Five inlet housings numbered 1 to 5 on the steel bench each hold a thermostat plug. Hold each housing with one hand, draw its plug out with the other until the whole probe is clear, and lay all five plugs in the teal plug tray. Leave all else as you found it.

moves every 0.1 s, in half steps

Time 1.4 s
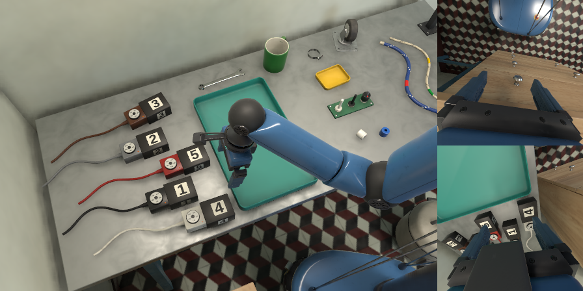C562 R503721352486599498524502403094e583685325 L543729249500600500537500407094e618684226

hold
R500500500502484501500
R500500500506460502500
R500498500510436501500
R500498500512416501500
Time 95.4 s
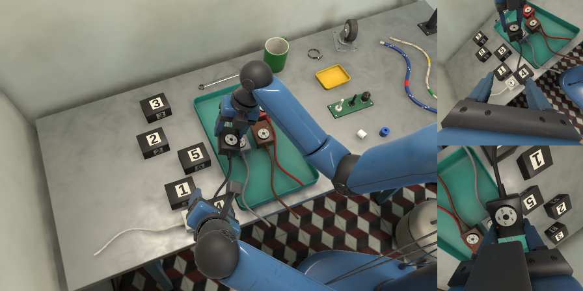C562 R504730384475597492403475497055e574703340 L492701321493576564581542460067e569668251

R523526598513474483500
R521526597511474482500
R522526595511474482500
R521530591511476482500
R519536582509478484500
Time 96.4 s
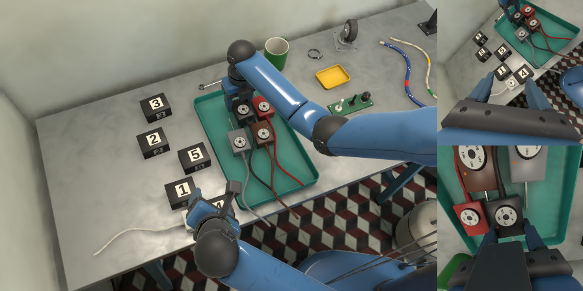C562 R512751420500600500407500463055e564692359 L492701321493576564581542460067e569668251

R500528500
R500514500
hold
hold
R501498498500500500510
R500498500500500500507
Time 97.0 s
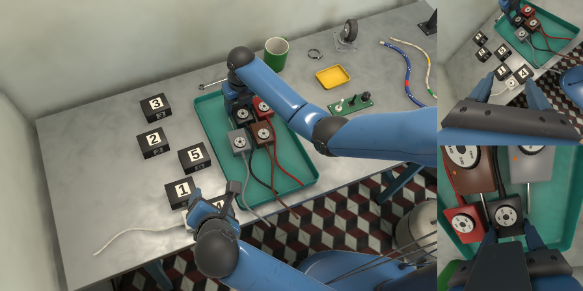C562 R512755420500600500407500463055e564692359 L492701321493576564581542460067e569668251

R500498500
hold
hold
R500486500
R500472500500500500515
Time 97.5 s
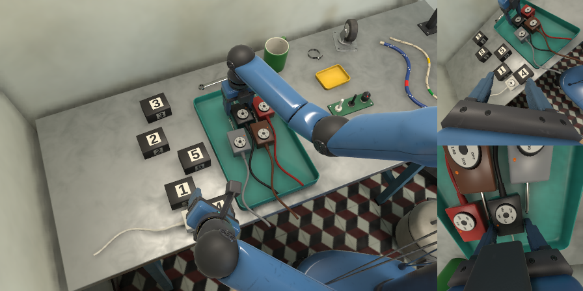C562 R512753420500600500407500463062e564692359 L492701321493576564581542460067e569668251

R501456496499502502500
R501446490499504502500
R497452474497512503500
R495466459496522505500
R493482448496530507500
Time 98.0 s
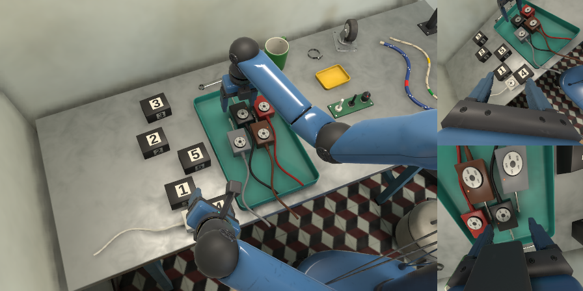C562 R511742413496600499403496475077e566695356 L492701321493576564581542460067e569668251

R492492440494532509500
R490498437493534511500
R491500435493534511500
R492500438492534508500
R490498437490534508500
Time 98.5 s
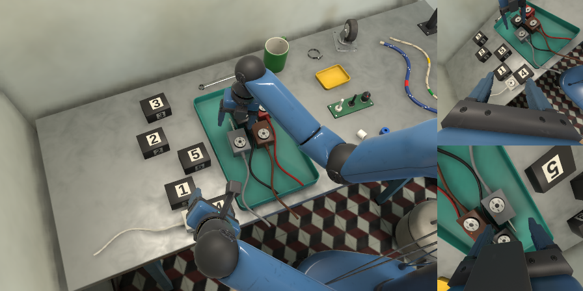C562 R508741396486599495401487508077e572701345 L492701321493576564581542460067e569668251

R490498437489534509500
R490500437489534509500
R491500435489534509500
R491498435488534507500
R492498438488534507500
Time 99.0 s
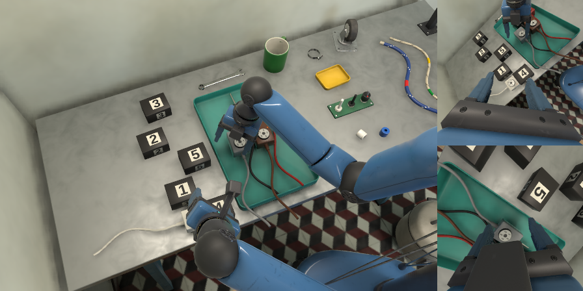C562 R506741378476597492411482542077e579705335 L492701321493576564581542460067e569668251

R492500438487534509500
R493500436485532508500
R490498437486532506500
R490498437484532506500
R490498437484532506500
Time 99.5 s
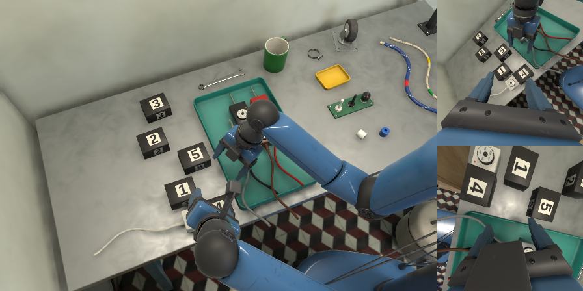C562 R503741360466593488430484570077e587708327 L492701321493576564581542460067e569668251

R491498435484532506500
R493498436481532507500
R492498438481532507500
R492498440482530505500
R491498442482528505500
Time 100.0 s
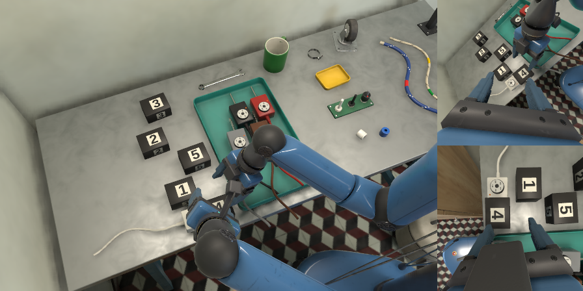C562 R500740343457589485455494589077e595709321 L492701321493576564581542460067e569668251

R491498448484526506500
R496498462489518503500
R498498477491510502500
R499500489
hold
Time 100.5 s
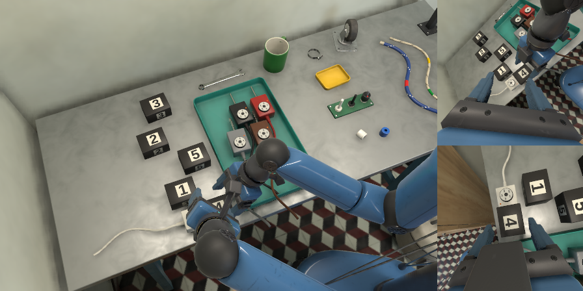C562 R499740335453587483467500594077e600709319 L492701321493576564581542460067e569668251

hold
hold
hold
R498510499
R493524496
R483538493
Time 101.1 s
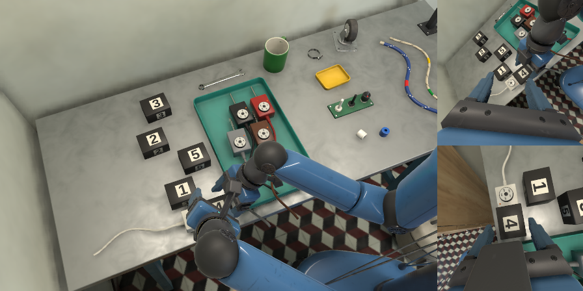C562 R498744335453587483467500594077e600709319 L492701321493576564581542460067e569668251

R477546492
R479538492
R485526494
R495512496
hold
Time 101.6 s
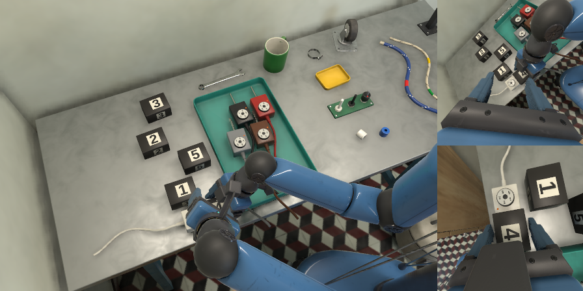C562 R494752333453587483467500594077e597709320 L492701321493576564581542460067e569668251

R502500501
R500500500500500500460
R500500500500500500460
R500498500500500500460
R500498500500500500460
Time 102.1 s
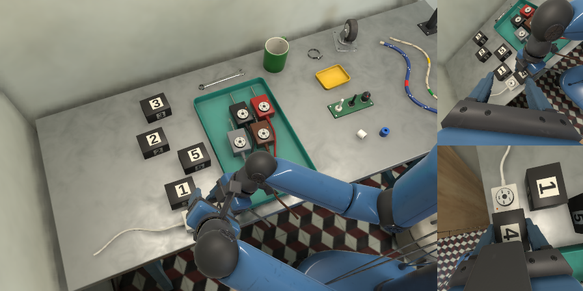C562 R494752333453587483467500594065e598709320 L492701321493576564581542460067e569668251

R500496500500500500490 L502498501
R500486500499500502490 L508498502501504498500
R500470500498500506490 L515500504504506495500
R500448500497500510500 L525500509505512491500
R502428501497498512500 L536500512505516489500
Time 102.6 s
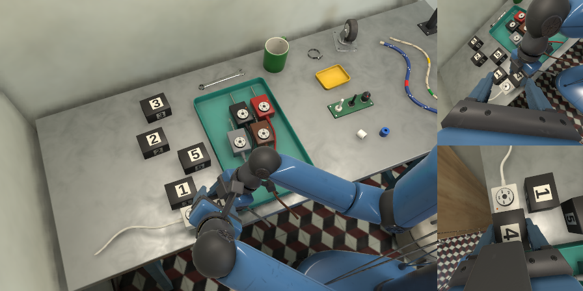C562 R494744333449584482466500594065e598709319 L496701323501575566581539455067e568668251

R509426505498492514500 L539500515508518488500
R516434511500484515500 L540500513510518486500
R524442517505476514500 L530498510507514489500
R530448519506472514500 L517500507504508495500
R532454519506470514500 L510500503
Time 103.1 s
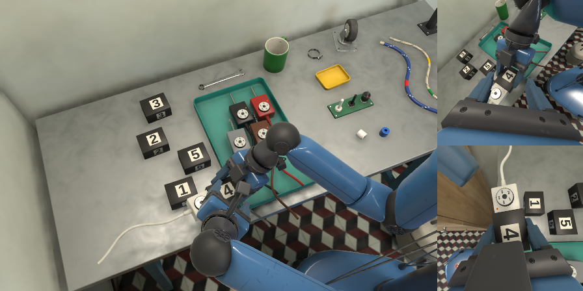C562 R500727337443578473449492585065e600709318 L504701326516570570578534448067e567666252

R532458519508470515500
R532460519508470515500
R534462520508470515500 L500498500
R532460521508472515500
R532460521508472517500
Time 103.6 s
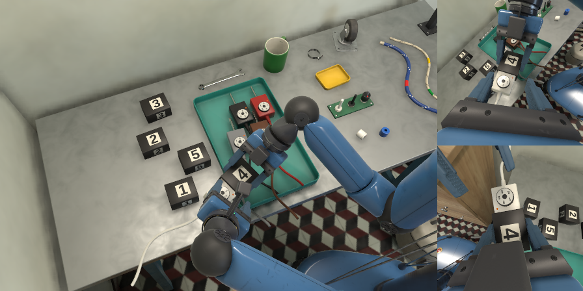C562 R509716343442573463429477567065e599709319 L504701326516570570578534448067e567666252

R530462519508474517500
R526466518508478515500
R519474513506484510500
R512484508502490507500
hold
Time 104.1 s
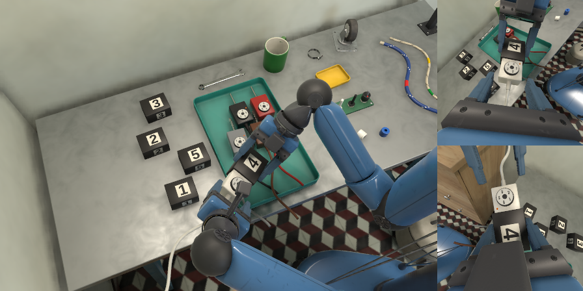C562 R515710346441569458422466553065e597709320 L504701326516570569578534448067e567666252

R502496501499498502500
hold
hold
hold
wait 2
L503506505
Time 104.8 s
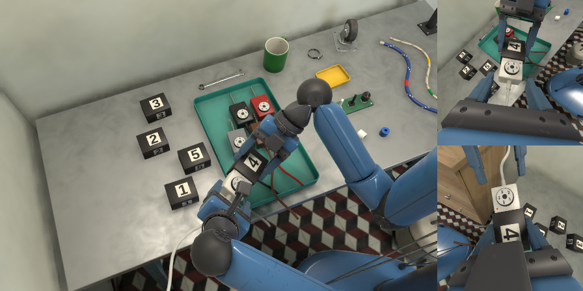C562 R515710346441569458422466553065e597709321 L504701326516570570578534448067e567666252

L505514512
L506522522
L507526529
L506524524
L506516516
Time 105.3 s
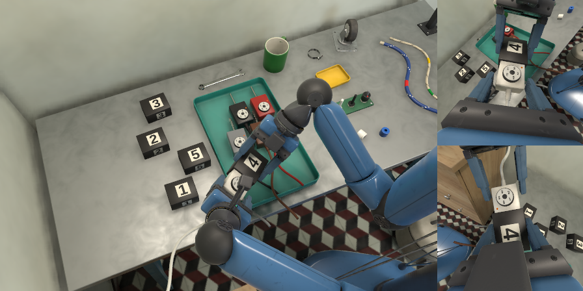C562 R515710346441569458422466553065e597709321 L506708332516570569578534447067e568664255

L502506507
hold
L501498498
L502500499500500500460
L502500501500502500460
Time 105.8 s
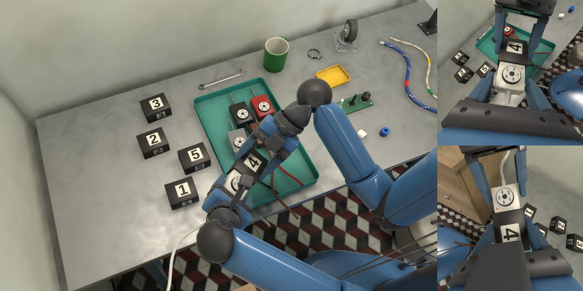C562 R515710346441569458422466553065e597709321 L506708332516570569578534447067e568664255

L500498500500502500460
L500498500500500500500
L501500498500498500460
L501500498500500500460
L501500498500500500490
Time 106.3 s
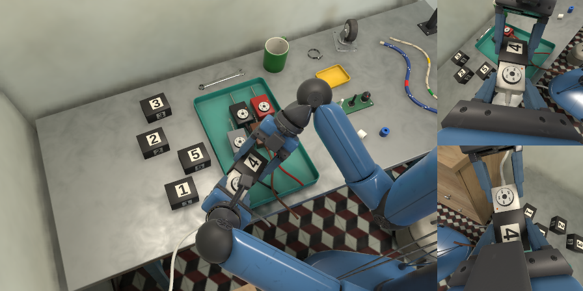C562 R515710346441569457422466553065e597709321 L506708332516570570578534447054e567664255

L496496491500500500490
L491494481500500500490
L483492471
L476488458
L469484446
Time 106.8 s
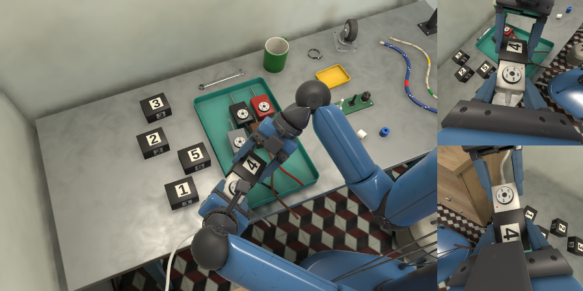C562 R514710344441567456422466552065e597709320 L504707329517569570578534447055e567663254

L463482438
L456480426
L454478419
L462480434
L484488467
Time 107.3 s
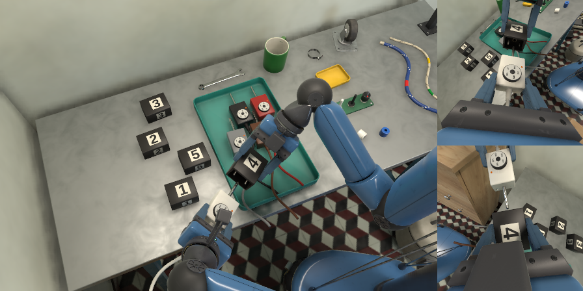C562 R514710346441569457422466553065e597709321 L495704313516570570578534447054e561659246

L494492486
hold
hold
hold
hold
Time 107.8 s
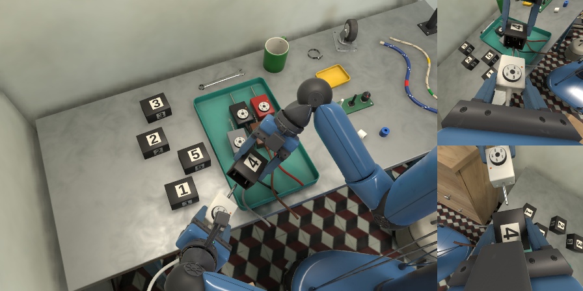C562 R515710346441569457422466553065e597709321 L495703312516570569578534447054e561659246

hold
R497502497499504498500 L494498500499498504500
R493508494499506496500 L487498503495498509500
R488518491496512491500 L475498508491496516500
R483524487495518486500 L464498509490494522500
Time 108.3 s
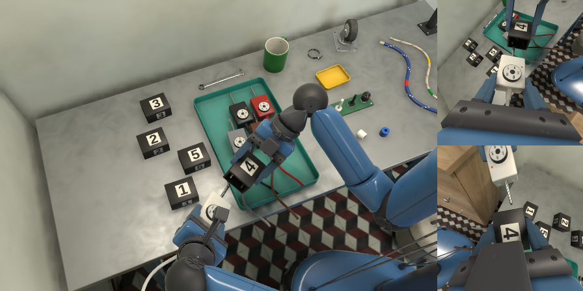C562 R512713345442571460424471559065e597709320 L490703313508574566576539447054e561658247

R477530485494522484500 L458500511486492527500
R474532482494524484500 L452498510483492531500
R474534482495526482500 L454496510486492529500
R474534482495526482500 L460494510489494526500
R474532482496528484500 L471496507490496520500
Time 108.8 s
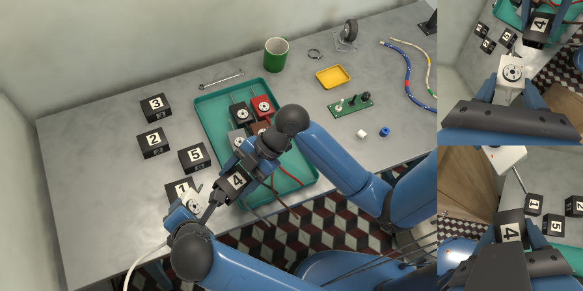C562 R505723340446579470437487577065e598709319 L478703316484581556568550446054e561656251

R474532482496528484500 L482498504492496512500
R474534482495528486500 L492500500
R476536483495528486500
R476538483495526486500
R478542484497524489500
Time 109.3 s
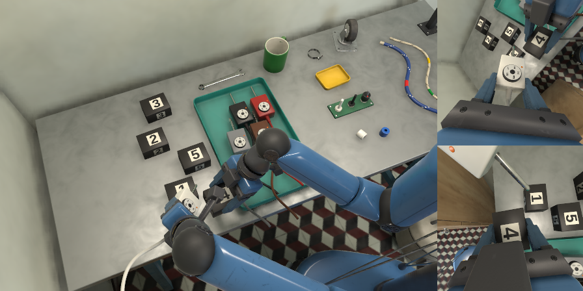C562 R497734335451585480459498591065e597709320 L477703316481582554567551446054e561655253

R483548487498520491500
R489554493497514495500
R497556497499506498500
R501556498
R502542499
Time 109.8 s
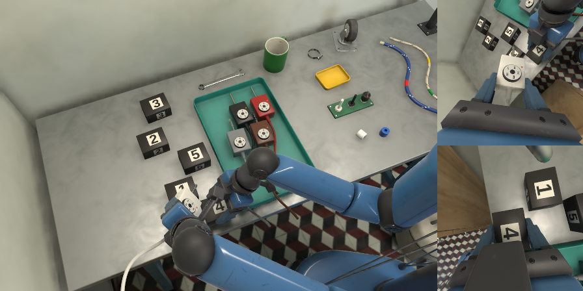C562 R495749334453587483466500594065e598709320 L477703316481582554567551446054e561655253

R502528501500500500512
R502512501
hold
hold
R500498500
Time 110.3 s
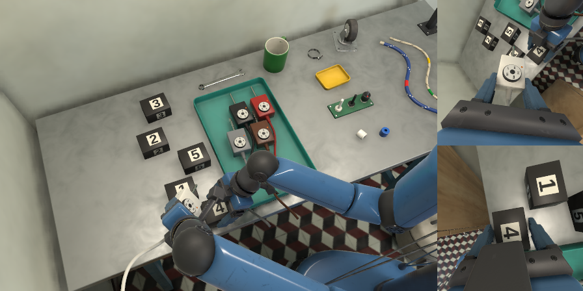C562 R495752334453587483466500594077e598709319 L477703316481582554567551446054e561655253

R502488501
R508474502502500501490
R513452506502498501500
R515434506504494501500
R514430508507486504500
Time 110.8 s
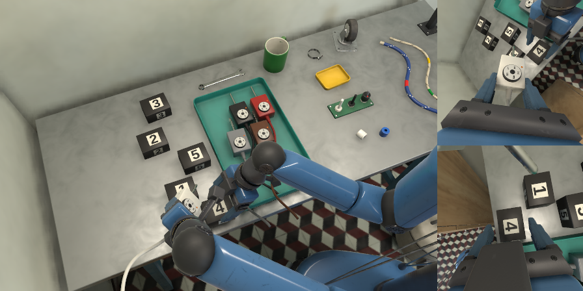C562 R498740335453587484463497593070e599709319 L477703316481582554567551446054e561655253

R511436511513478506500
R507444512517472507500
R505450512517470507500
R505454512517470507500
R503456511519470507500 L502498501
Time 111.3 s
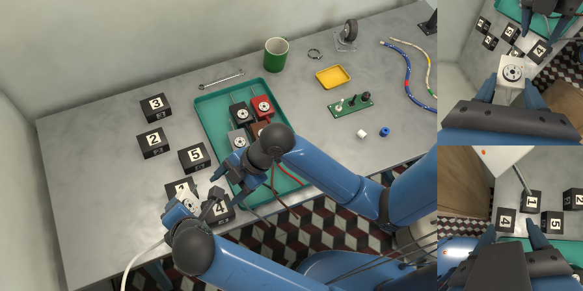C562 R499725338451586484441480578067e596709320 L477703316481582554567551446054e561655253

R503456511519470507500 L509502506503500497500
R505454512517470507500 L518510517506498493500
R505454512517470507500 L535520532510494486500
R503456511519472507500 L548528544513492481500
R504460509517474507500 L555532550514494479500
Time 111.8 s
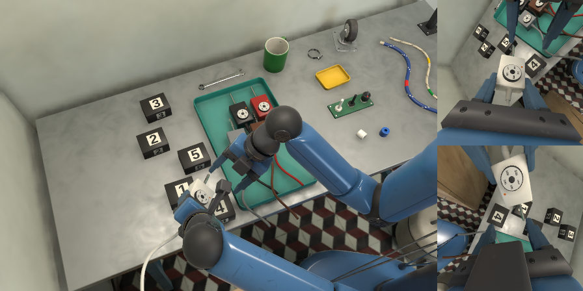C562 R501713341450585485424464554067e591708323 L485708324488579560575547453054e564658254

R504464509515476504500 L553530550514494479500
R502474507512482503500 L538522535511494482500
R501484504506490502500 L523514521507498489500
L510506509504500495500
hold
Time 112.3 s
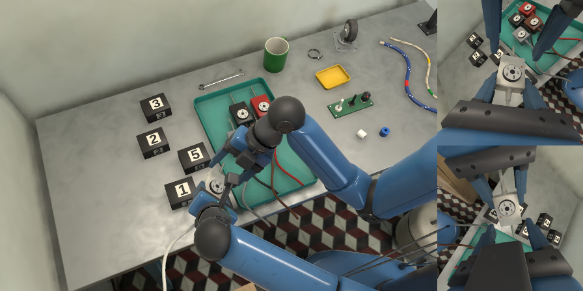C562 R501708343450585486419459542067e587708325 L493713332495575565581541458054e566661256

R501498498500500500500
hold
hold
hold
R496510499
R490520497
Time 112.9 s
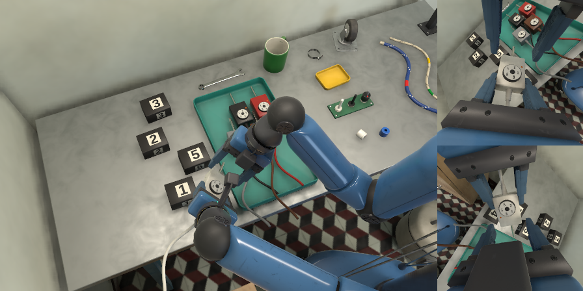C562 R500709343450585486419459542067e587708325 L493713331495575565581541458054e566660256

R483532495 L502498501
R478540496
R480536497
R486524496
R494510498
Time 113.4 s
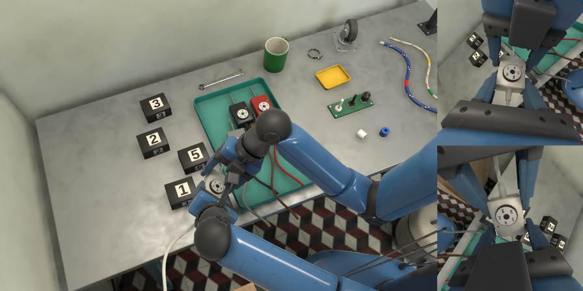C562 R495718342450585485419459542067e589708323 L493713332495575565581541458054e566661256

hold
hold
R501500498501500502460
R501500498500500500460
R502498501500500500460
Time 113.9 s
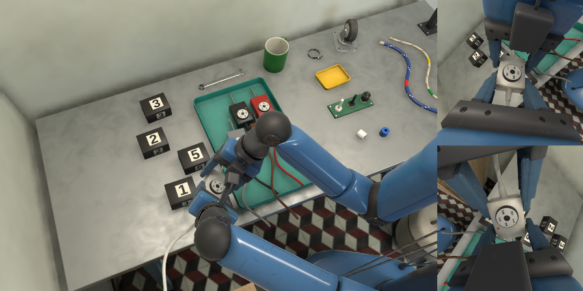C562 R495718341449585486419459542064e589708323 L493713332495575565581541458054e566661256

R502498501500500500460
R502500501500500500490
R500500500500500500490
R500500500500500500490 L498498499500498500514
hold
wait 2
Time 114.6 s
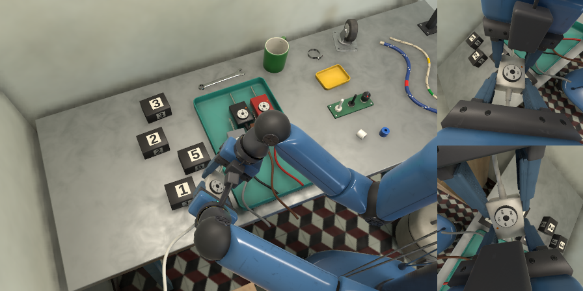C562 R495718342450585486419459542055e589708323 L493713332495576565581541459060e566660256

hold
hold
L504496495
L504486486
R500500506500498500500 L503472474
